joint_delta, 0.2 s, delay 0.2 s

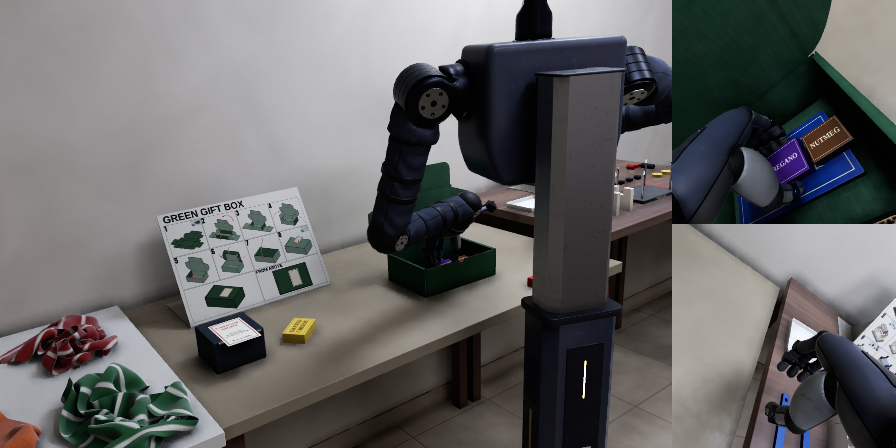R joints 54 69 -75 98 57 -39 28, 548 -363 183, 0 0 -100, 98 20 0, 40, tips 15 19 124, 21 74 125, 4 74 125, -12 75 121, -27 77 110. L joints 15 14 -60 97 -16 -85 79, 428 40 39, 0 0 -100, -95 -32 0, 46, tips 15 -16 124, 21 -76 126, 4 -76 126, -12 -76 122, -27 -72 109. Torso joints 830. Base. Camera -1103 656 658, 94 -19 -28, -21 -97 -7

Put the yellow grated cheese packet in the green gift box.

R500500500500500500500499t500500500m500500500r500500500l500500500 L500500500500500500500509t500503500i500495500m500495500r500494500l500488500 B500500500
